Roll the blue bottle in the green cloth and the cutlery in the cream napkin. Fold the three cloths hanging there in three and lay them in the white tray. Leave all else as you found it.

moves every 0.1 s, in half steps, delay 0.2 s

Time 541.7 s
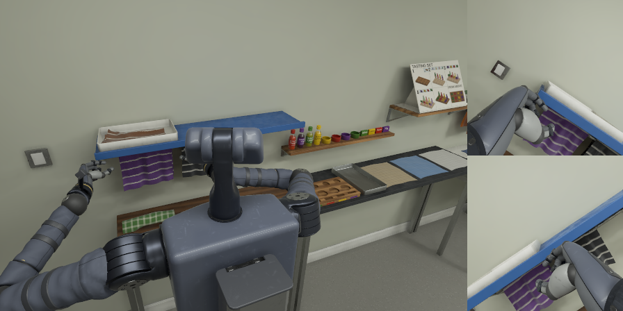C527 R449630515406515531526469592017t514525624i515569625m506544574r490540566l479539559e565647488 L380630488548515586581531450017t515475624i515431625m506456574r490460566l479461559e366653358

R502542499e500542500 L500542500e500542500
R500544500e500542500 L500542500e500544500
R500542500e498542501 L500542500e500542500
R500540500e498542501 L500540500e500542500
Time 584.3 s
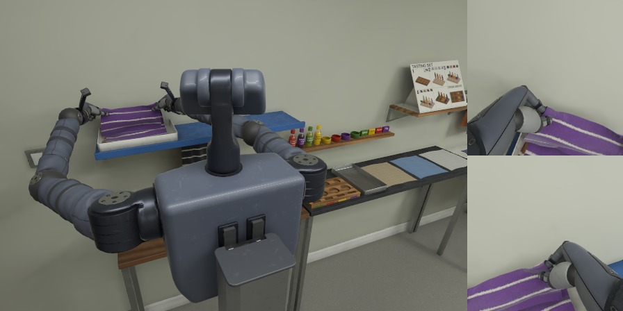C527 R412594559415547523513475596000t514541625i516553626m506545562r490543556l478542551e520596488 L364594540546547575575525438000t515460625i516448626m507455563r490457556l478458551e376605415

R506502486496498496500e512490505 L505504484494502501500
R505502491498498496500 L504502489496502500500
R504502494 L502500495
R501502497
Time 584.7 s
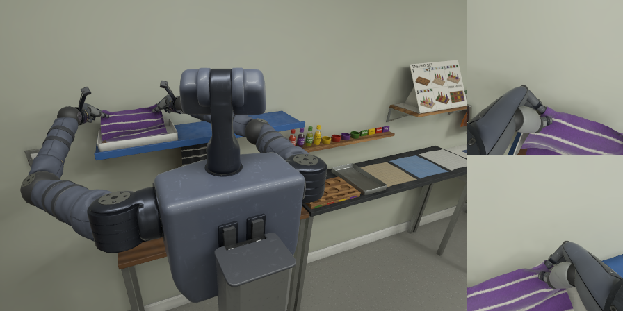C527 R414594554417552521511478597000t514541625i516553626m506545562r490543556l478542551e523595489 L365595536547552572574521436000t515460625i516448626m507455563r490457556l478458551e373604411

hold
hold
hold
L502498499
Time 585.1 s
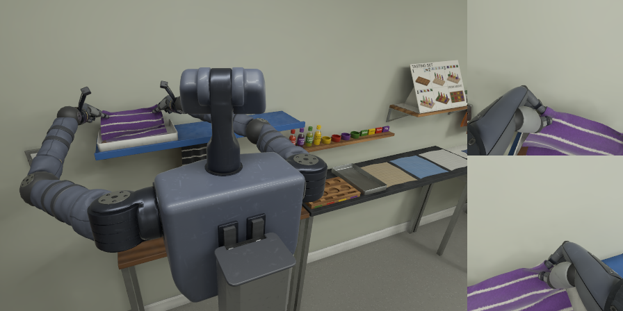C527 R414595554417552521511478597000t514541625i516553626m506545562r490543556l478542551e523595489 L366595535546552571574521436000t515460625i516448626m507455563r490457556l478458551e373604411

hold
R503500496499500498500 L503502496498500501500
R504504494498500496500 L504506494496500502500
R505510491497502495500 L505510491495500503500
R505514488496502493500 L505514488495500503500
R506514486496500493500 L506516486492500502500
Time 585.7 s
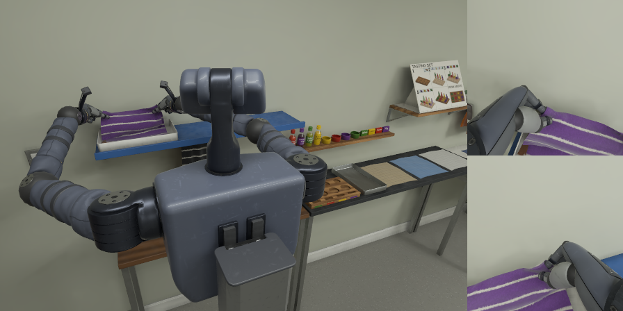C527 R414595553418553520510479597000t514541625i516553626m506545562r490543556l478542551e524594490 L366595535546553571574521436000t515460625i516448626m507455563r490457556l478458551e373604410

R506516486496500493500 L505516484492498502500
R506516486496502493500 L506514486493500504500
R506516486496500493500 L506516486493502504500
R506516486496500496500 L506516486494500501500
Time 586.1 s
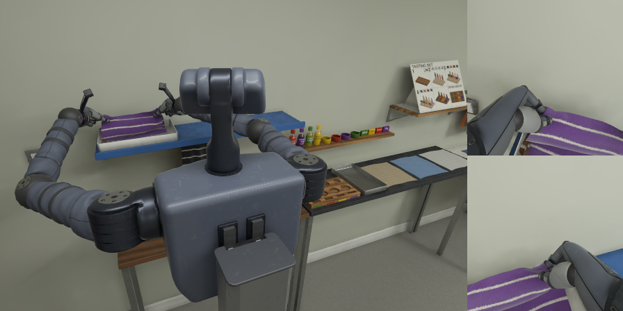C527 R415598551420557520510481598000t514541625i516553626m506545562r490543556l478542551e525595490 L367598532545557568574519435000t515460625i516448626m507455563r490457556l478458551e371604408

R506516486496500496500 L506516486494500501500
R506516486496498493500 L506516486493502504500
R506516486496498493500 L506516486493502504500
R506516486497500495500 L506516486494500501500
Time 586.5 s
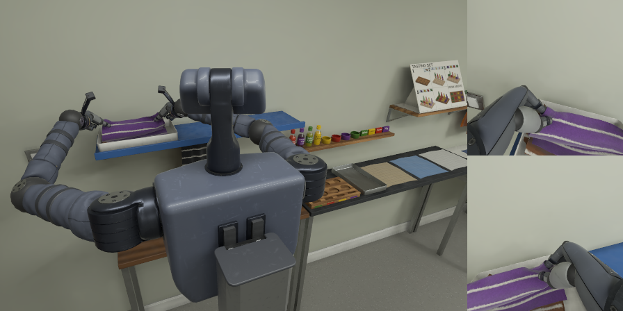C527 R416603547423562518510483598000t514541625i516553626m506545562r490543556l478542551e526596490 L368603529544562565574517434000t515460625i516448626m507455563r490457556l478458551e370605405

R505516487496500493500 L505516487494500501500
R505516488496498493500 L505516487493502504500
R505516487496498493500e505492502 L505516487493502504500
R505514488496500493500e503494501 L505514488492502502500
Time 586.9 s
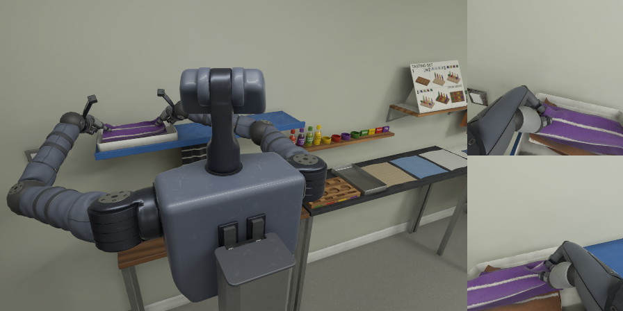C527 R418606544427566516508485599000t514541625i516553626m506545562r490543556l478542551e527597490 L370606526543566562573515433000t515460625i516448626m507455563r490457556l478458551e369606403

R505508493e503498501 L505510493
R503506496 L503504496498500501500
R502502499499498498500
hold
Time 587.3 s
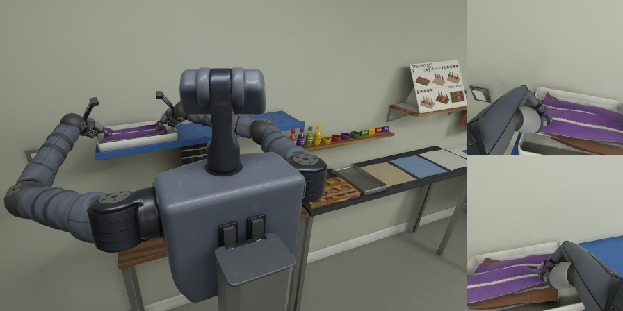C527 R419610542429569514507487599000t514541625i516553626m506545562r490543556l478542551e528596491 L371610523543569558572513432000t515460625i516448626m507455563r490457556l478458551e368606402

R500500500500500500500
hold
hold
R502500499499500498500 L501500497498500501500
R503500496496500497500 L502500495496500500500
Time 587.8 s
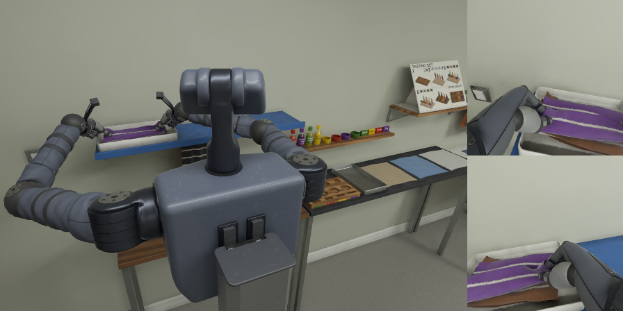C527 R419610542430570513506488599000t514541625i516553626m506545562r490543556l478542551e528596491 L371610523543570558572513432000t515460625i516448626m507455563r490457556l478458551e368606402

R504498494494498496500 L503500492493502499500
R505498491493498495500 L503500492490502498500
R505500488493498495500 L502500490490502498500
R504500489493498495500 L504500489490502498500
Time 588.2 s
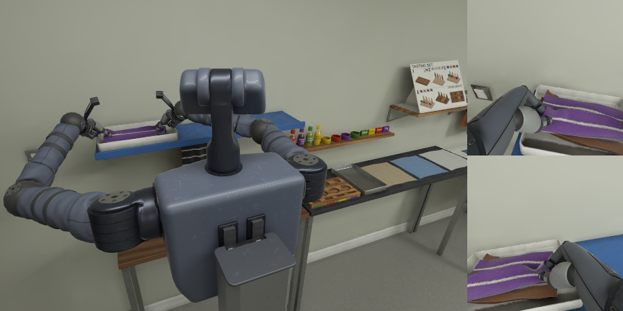C527 R419610541431572510505491599000t514541625i516553626m506545562r490543556l478542551e528595491 L371610522543572555571510431000t515460625i516448626m507455563r490457556l478458551e368605402

R505500491493498495500 L504500489488502499500
R505500491490498494500 L505500491488502499500
R505500493493498495500 L503500492491502500500
R504500496496498496500 L504500494493500499500
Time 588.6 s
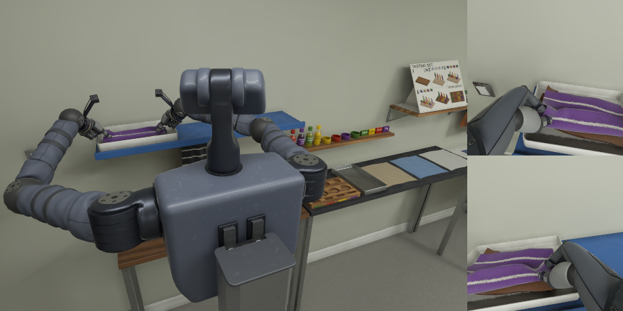C527 R420611538434575505504496600000t514541625i516553626m506545562r490543556l478542551e527594491 L372611520545575548571503429000t515460625i516448626m507455563r490457556l478458551e368604402

R503502496496500497500 L503500496497500499500
hold
hold
L499498498
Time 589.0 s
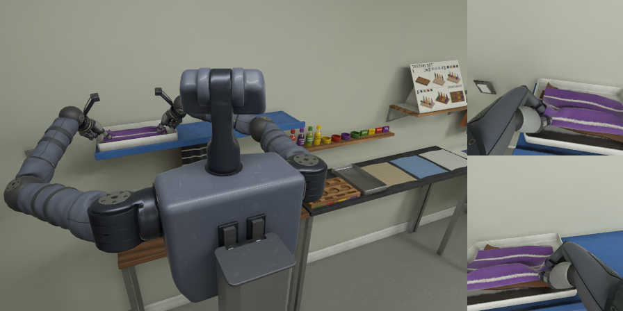C527 R420611537436577502503500600000t514541625i516553626m506545562r490543556l478542551e527593490 L372611518546577545570500429000t515460625i516448626m507455563r490457556l478458551e369602403

R501498497 L501498497
R503498496 L503498496
R504498496 L502498495
R504498494 L501498493
R504498494t501506498i501493498m500499503r500499502l500499501 L501498493t501493497i501507497m500500502r500501502l500501501
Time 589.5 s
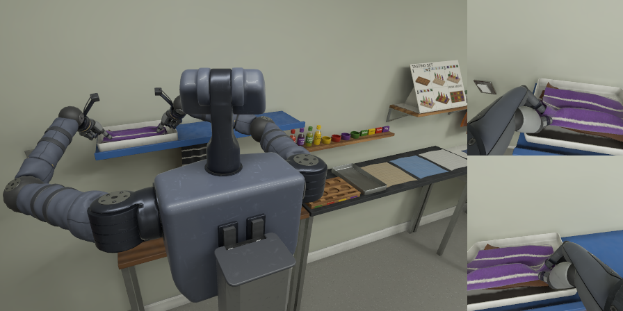C527 R421611537436577502503500600000t514541625i516553626m506545562r490543556l478542551e527593490 L373611518546577545570500429000t515460625i516448626m507455563r490457556l478458551e368603403

R503498496t501502499i500498499m500499506r500499503l501498505 L502498495t500497498i500502499m500501506r500502506l501502506
Rt501491499i499509499m500499510r500498508l501498506 Lt500508499i498488500m500503509l501502505
R502498499t501491499i499511499m500500509r500498507l501498507 Lt500510500i499490500m500501509
Rt501491499i499513499 Lt501510500i499490499m500500503r500500502l500500502
